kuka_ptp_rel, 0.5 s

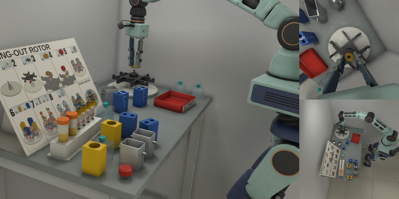R joints 4 62 9 49 -9 69 -77, 701 0 136, -1 0 -100, 99 -16 -1, 33. Torso joints 398. Base. Camera -206 1130 468, 55 -77 -33, -79 -60 9

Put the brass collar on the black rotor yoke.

PTP_REL {A1 -0.06, A2 1.63, A3 -0.10, A4 0.07, A5 -0.14, A6 -1.69, A7 0.07}
GRIP(28.1)
